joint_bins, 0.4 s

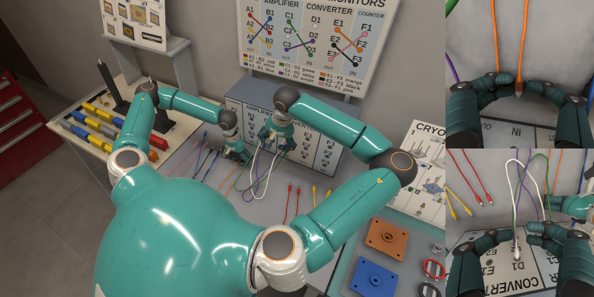R joints 117 55 -63 112 98 -91 -7, 461 -42 180, 11 14 -98, -3 99 14, 18, tips 0 -18 130, 12 17 131, -12 17 131. L joints 108 63 -86 117 86 -69 -11, 457 110 6, 5 -12 -99, -1 99 -12, 19, tips 0 18 130, 12 -17 131, -12 -17 130. Torso joints 377. Base. Camera -117 -289 868, 52 43 -74, 55 -83 -10

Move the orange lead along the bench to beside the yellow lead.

128 128 128 128 128 128 128 37 128 128 128 128 128 128 128 128 128 126 132 126 132 121 128 133 38 128 128 128 128 128 128 128 128 128 128 128 128 128
